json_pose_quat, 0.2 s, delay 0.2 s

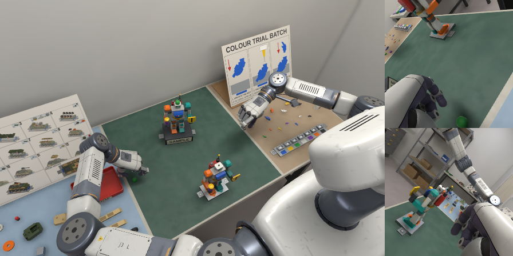R 461 -191 155, -12 45 -88, -24 85 47, 21, tips 17 22 106, 17 73 107, 6 44 74, -10 40 66, -21 39 59. L 543 260 35, 1 0 -100, 42 91 0, 23, tips 17 -21 106, 17 -73 107, 6 -44 74, -10 -40 66, -21 -39 59. Base. Camera 40 340 960, 51 -34 -79, -50 -87 5
{"right": {"position": [0.461, -0.191, 0.155], "rotation": [0.029, 0.130, -0.962, -0.238], "gripper": 0.021, "thumb": [0.017, 0.022, 0.106], "index": [0.017, 0.073, 0.107], "middle": [0.006, 0.044, 0.074], "ring": [-0.010, 0.040, 0.066], "little": [-0.021, 0.039, 0.059]}, "left": {"position": [0.543, 0.260, 0.035], "rotation": [0.003, 0.213, 0.977, 0.001], "gripper": 0.023, "thumb": [0.017, -0.021, 0.106], "index": [0.017, -0.073, 0.107], "middle": [0.006, -0.044, 0.074], "ring": [-0.010, -0.040, 0.066], "little": [-0.021, -0.039, 0.059]}, "base": [0.000, 0.000, 0.000]}

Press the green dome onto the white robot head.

{"right": {"position": [0.466, -0.199, 0.152], "rotation": [0.023, 0.089, -0.962, -0.258], "gripper": 0.022, "middle": [0.007, 0.043, 0.074], "ring": [-0.010, 0.040, 0.065]}, "left": {"position": [0.543, 0.260, 0.036], "thumb": [0.016, -0.021, 0.106], "index": [0.016, -0.073, 0.107], "little": [-0.021, -0.039, 0.058]}}
